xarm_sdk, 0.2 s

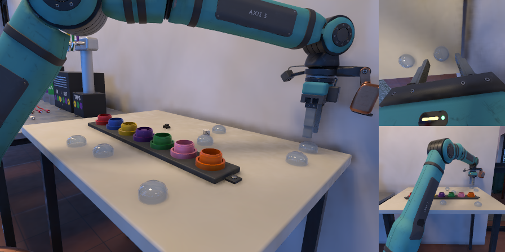R 649 -656 55, 0 1 -100, 99 -13 0, 63. Camera 0 -680 191, 84 50 -23, 52 -86 4
arm.set_servo_cartesian([649.1, -656.0, 54.5, -179.8, -0.3, 82.7])
arm.set_gripper_position(484)

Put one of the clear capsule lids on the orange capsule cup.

arm.set_servo_cartesian([649.9, -656.8, 49.5, -179.9, -0.2, 82.7])
